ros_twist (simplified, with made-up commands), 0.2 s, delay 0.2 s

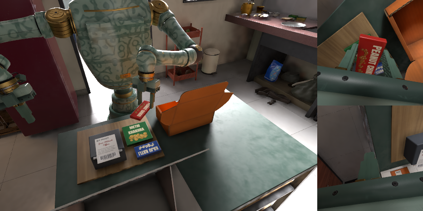R 406 -415 993, 20 13 -97, 0 99 14, 0. L 426 20 937, 12 -13 -98, 76 65 0, 49. Base. Camera 1028 -165 1412, -73 30 -61, 39 92 -2

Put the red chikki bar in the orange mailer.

right_twist: {linear: {x: 0.000, y: 0.000, z: 0.000}, angular: {x: 0.00, y: 0.00, z: 0.00}}
right_gripper: {position: 0.000}
left_twist: {linear: {x: 0.001, y: 0.244, z: 0.000}, angular: {x: 0.01, y: -0.02, z: 0.93}}
left_gripper: {position: 0.039}
cmd_vel: {linear: {x: 0.000, y: 0.000}, angular: {z: 0.00}}
